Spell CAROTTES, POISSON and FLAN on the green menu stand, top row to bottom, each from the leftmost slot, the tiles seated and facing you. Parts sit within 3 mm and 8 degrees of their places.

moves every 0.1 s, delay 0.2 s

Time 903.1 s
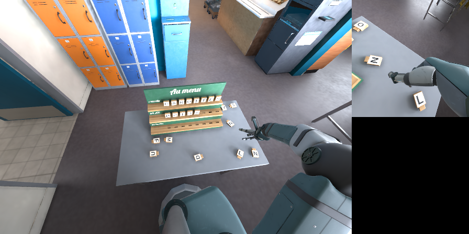C557 R618681329448584515586552505000t566533615i520542564m504552624e585563264 E570558

R528507495493513506500
R519508497495509504500
R509505498
hold
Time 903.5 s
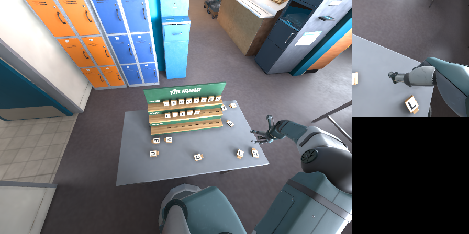C557 R632683327443580517578560479000t566533615i520542564m504552624e593573265 E570558

R500500500500500500500
R500500500
hold
hold
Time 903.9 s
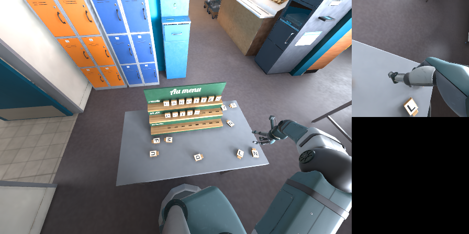C557 R633684327442580517576560477000t566533615i520542564m504552624e593574265 E570558

B506500507
B517500518
B531501531
R501502502 B542502543
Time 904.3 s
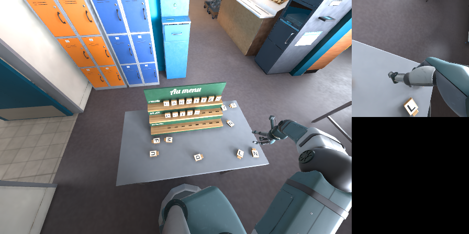C557 R633684327443580517576560477000t566533615i520542564m504552624e594574266 E570558

B552502553
R499500501 B559503560
R500500501 B565504566
B567504569
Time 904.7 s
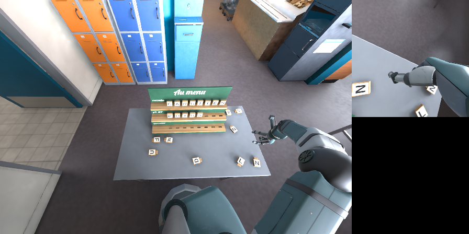C557 R633684327442580517576560477000t566533615i520542564m504552624e595574268 E570558

B567504568
B564504566
B559504560
B552503552
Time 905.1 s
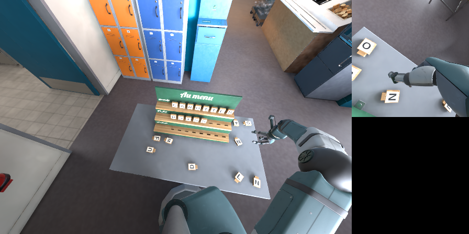C557 R632684327442580517576560477000t566533615i520542564m504552624e594574268 E570558

B542502541
B531501530
R500499498 B518501518
hold
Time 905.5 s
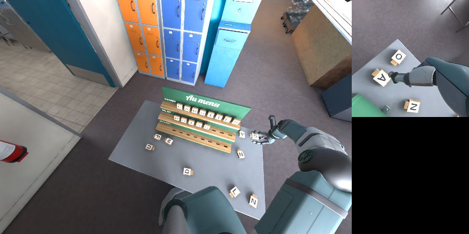C557 R632684327442580517576560477000t566533615i520542564m504552624e593574266 E570558

hold
hold
hold
hold
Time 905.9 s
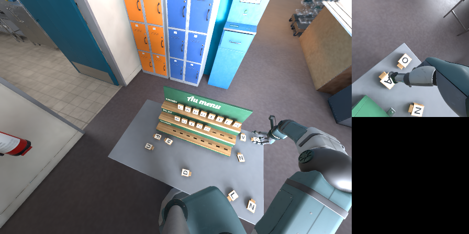C557 R633684327442580517576560477000t566533615i520542564m504552624e593574265 E570558

hold
R496505502
R493511505500499500500
R492513506
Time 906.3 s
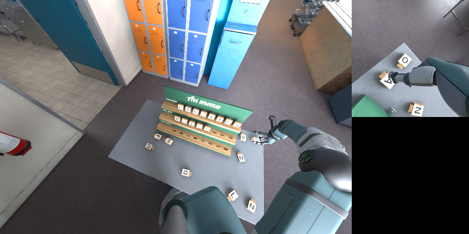C557 R633684327442580517576560477000t566533615i520542564m504552624e593574265 E570558

R493510505500499500500
R496505502
hold
hold
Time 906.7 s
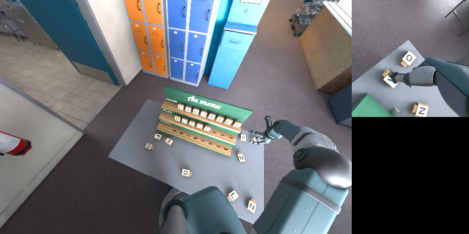C557 R630689329442580516577560478000t566533615i520542564m504552624e592577267 E570558

R501500499
hold
hold
hold
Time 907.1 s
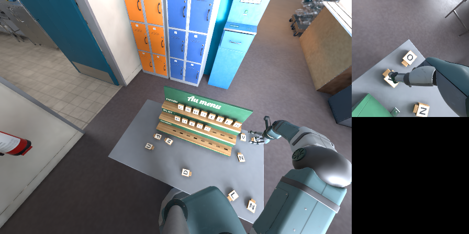C557 R630689329442580516577560478000t566533615i520542564m504552624e593577267 E570558

hold
Rt506491498m501492495
Rt507491497
Rt503506497m500494495
Rt500516497m500497496
Rm500498496
Rt499509499m500498496
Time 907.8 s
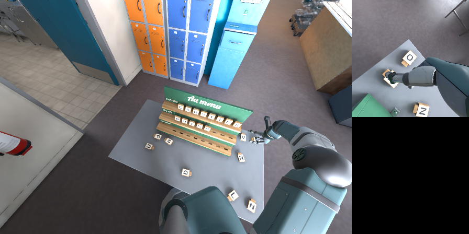C557 R630689329442580516577560478000t571532613i520542564m505544618e593577267 E570558

Rm500498496
Rt499502500
hold
Rt500501500
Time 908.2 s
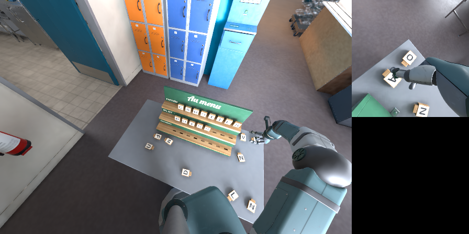C557 R630689329442580516577560478000t570545611i520542564m505541612e593577267 E570558

Rt500501499
hold
Rt500501500
Rt499502499
hold
hold
Rt499502499
Rt499503499
Rt499503499
hold
Rt499502500
Rt499501500
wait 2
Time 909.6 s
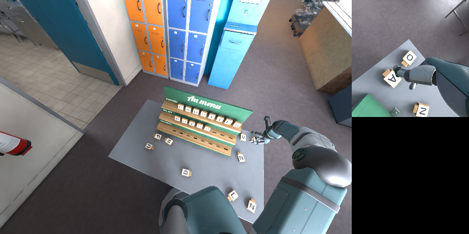C557 R630689329442580516577560478000t567551608i520542564m505541612e593577267 E570558

R507501500t501497500
R515502500
R522504500t501498500
R524505501t500501500
R524507501t500501500
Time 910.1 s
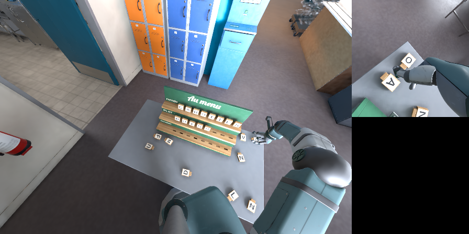C557 R635690329442580516577560478000t568549609i520542564m505541612e595580267 E570558

R523509500
R518512500t500499500
R513515500
R506516500
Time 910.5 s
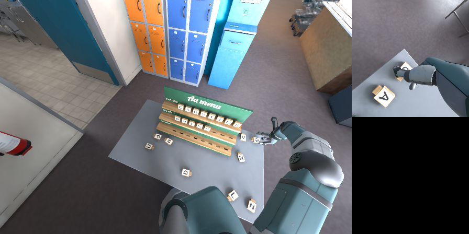C557 R645694329442580516576560478000t568549609i520542564m505541612e600590267 E570558

R502515500
R500512500
R500509500
R500506502
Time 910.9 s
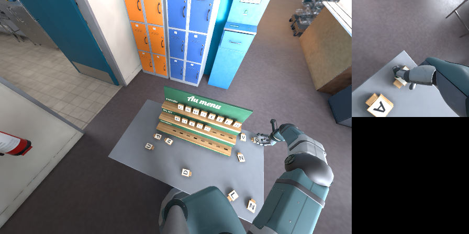C557 R646700329442580516577560478000t568549608i520542564m505541612e601595267 E570558

R501504503
R501503503
hold
R500501501
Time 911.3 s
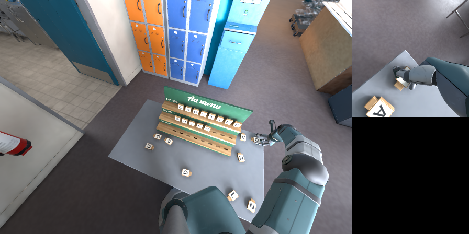C557 R646702330442580516577560478000t568549608i520542564m505541612e601598268 E570558

R500502500m500501501
R500502500m500502501
Ri501500500m500503502
Rm500504503
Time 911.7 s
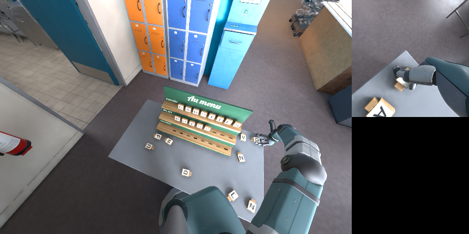C557 R646702330442580516577560478000t568549609i520542564m505540611e601599268 E570558

hold
R499501501m501505504
Rt491507502
hold
R500502500t491508501
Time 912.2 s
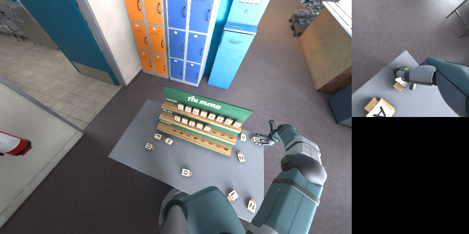C557 R646702330442580517577560478000t567549609i521542564m505541612e601599268 E570558

Rt491508500
Rt491508500
Rm501504502
Rt492508499m500502501
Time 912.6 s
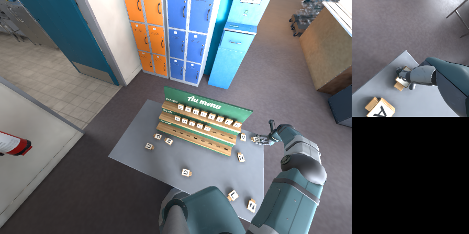C557 R646702330442580517577560478000t558555611i521542564m505541612e601599268 E570558

R500503499t494506500
Rt494506499
Rm500502502
Rt495505499
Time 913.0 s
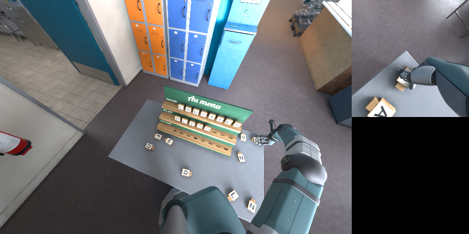C557 R647702331443580517577560478000t556557612i521542564m505542612e601598268 E570558

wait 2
R500501499
R500498499
R500494499
R500490499t495503500
R499487500m500499499
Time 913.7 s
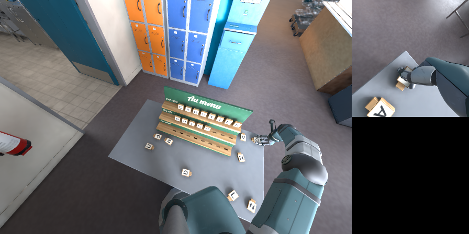C557 R646701330442580517577560478000t555558611i521542564m505544614e601597268 E570558

R499486500
R499491500
R500497500
hold
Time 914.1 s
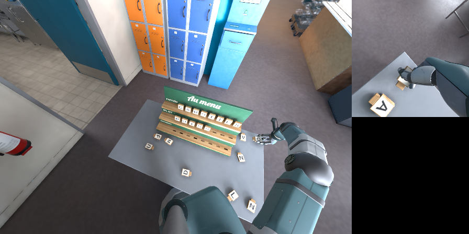C557 R646696330442580517577560478000t555559611i521542564m505544614e601593267 E570558

hold
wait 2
R501499500
hold
R502500499
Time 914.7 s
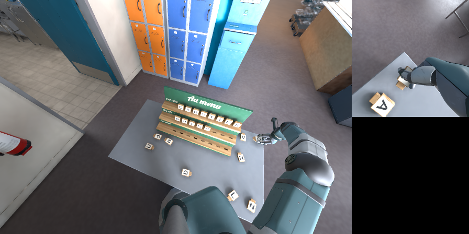C557 R646696330442580516577560478000t555559611i521542564m505544614e601594267 E570558

hold
hold
hold
Rt492504499m500505503
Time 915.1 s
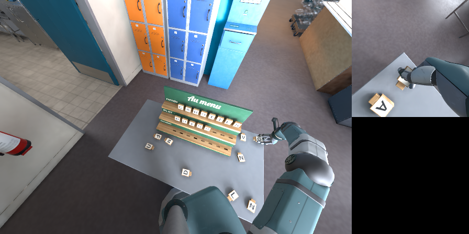C557 R647696330442580516577560478000t555559611i521542564m505544614e601594267 E570558

Rt492505499
Rt492505498m500505503
Rt494504499m500502502
Rm500499501
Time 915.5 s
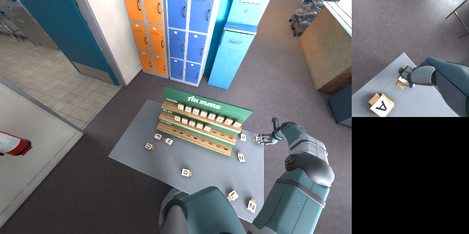C557 R647696330442580516577560478000t553560610i521542564m505550617e601594267 E570558

Rm500497500
hold
hold
hold
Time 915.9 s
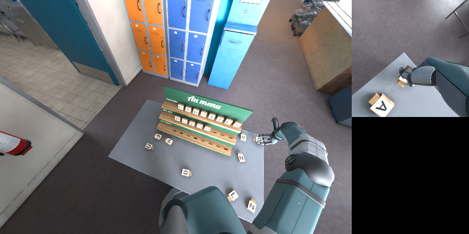C557 R647696330442580516577560478000t553561610i521542564m504552620e601594267 E570558

R498493499501499499500
R496485497502498498500
R492477495503496497500
R487474493504495496500
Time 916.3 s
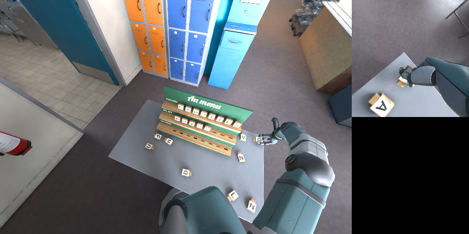C557 R646694330443580517577560479000t552561610i521542564m504551620e600590266 E570558

R483471491506492494500
R479470490507490492500
R475470490508488491500
R472470490508487490500
